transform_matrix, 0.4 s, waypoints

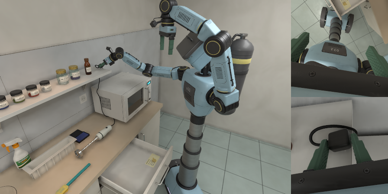R 631 -561 1366, 69 -46 -55, -56 -83 -1, 43. L 291 16 1590, 0 0 -100, 0 -100 0, 110. Camera 646 860 1777, -24 -85 -46, -96 27 0
right matrix: 0.455 -0.559 0.693 0.631 -0.312 -0.829 -0.464 -0.561 0.834 -0.006 -0.552 1.366; gripper: 0.043
left matrix: 1.000 0.001 0.000 0.291 0.001 -1.000 0.000 0.016 0.000 0.000 -1.000 1.590; gripper: 0.110

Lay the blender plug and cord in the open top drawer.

right matrix: 0.461 -0.541 0.704 0.611 -0.314 -0.841 -0.441 -0.547 0.830 -0.018 -0.557 1.406; gripper: 0.030
left matrix: 1.000 0.001 0.000 0.292 0.001 -1.000 0.000 0.015 0.000 0.000 -1.000 1.590
